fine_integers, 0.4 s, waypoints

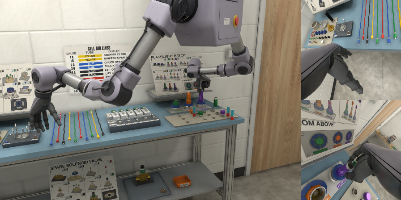R 291 -543 983, 0 1 -100, -17 -99 -1, 16, tips 14 25 124, 22 68 126, 5 44 63, -12 42 57, -27 39 52. L 492 451 1022, -37 -5 -93, -93 -7 37, 96, tips 15 12 123, 26 -105 124, 5 -106 125, -16 -106 122, -40 -102 103. Base. Camera -441 945 1402, 60 -75 -28, -79 -62 -3
29108,-54322,98302,-31244,2673,38,1574,1406,2527,12445,2228,6757,12615,500,4446,6343,-1166,4190,5688,-2750,3907,5190,49197,45115,102164,20827,-19171,-3479,9600,1502,1198,12309,2592,-10543,12443,500,-10620,12530,-1612,-10634,12168,-3972,-10203,10318,0,0,0

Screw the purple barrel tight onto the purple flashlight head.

29171,-54892,98384,-29995,-9394,-72,2121,1460,2107,12443,2281,7188,12615,500,4343,7312,-1153,3999,6513,-2730,3741,5859,49164,45099,102142,20829,-19173,-3488,9600,1501,1198,12309,2592,-10543,12443,500,-10620,12530,-1612,-10634,12168,-3972,-10203,10318,-4,10,2
